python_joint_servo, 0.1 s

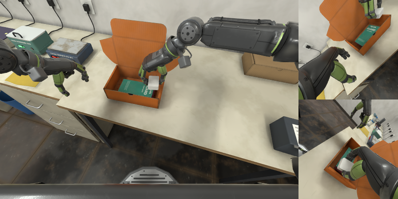R joints 98 32 -100 97 112 -51 -27, 457 -14 121, 0 -2 -100, 9 100 -2, 37, tips 15 19 124, 23 71 126, 6 72 125, -10 43 56, -22 42 51. L joints 87 80 -83 124 83 -58 16, 421 274 138, 0 0 -100, -86 51 0, 70, tips 15 -4 124, 24 -89 125, 6 -89 125, -10 -40 66, -21 -39 59. Torso joints 407. Base. Head 0 55. Camera 95 1 515, 57 0 -82, 0 -100 0
right.servo_j([1.714, 0.556, -1.749, 1.697, 1.950, -0.882, -0.471])
right.gripper.move(0.037)
right.move_thumb(0.015, 0.019, 0.124)
right.move_index(0.023, 0.071, 0.126)
right.move_middle(0.006, 0.072, 0.125)
right.move_ring(-0.010, 0.043, 0.056)
right.move_little(-0.022, 0.042, 0.051)
left.servo_j([1.519, 1.399, -1.442, 2.170, 1.441, -1.016, 0.283])
left.gripper.move(0.070)
left.move_thumb(0.015, -0.004, 0.124)
left.move_index(0.024, -0.089, 0.125)
left.move_middle(0.006, -0.089, 0.125)
left.move_ring(-0.010, -0.040, 0.066)
left.move_little(-0.021, -0.039, 0.059)
torso.move(0.407)
base.move(0.000, 0.000, 0.000)
head.move(0.001, 0.960)

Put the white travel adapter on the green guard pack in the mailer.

right.servo_j([1.733, 0.398, -1.786, 1.570, 1.900, -0.816, -0.330])
right.gripper.move(0.023)
right.move_thumb(0.016, 0.033, 0.122)
right.move_index(0.023, 0.065, 0.124)
right.move_middle(0.006, 0.064, 0.123)
left.servo_j([1.516, 1.400, -1.444, 2.171, 1.439, -1.012, 0.283])
left.gripper.move(0.069)
torso.move(0.408)
head.move(-0.001, 0.958)
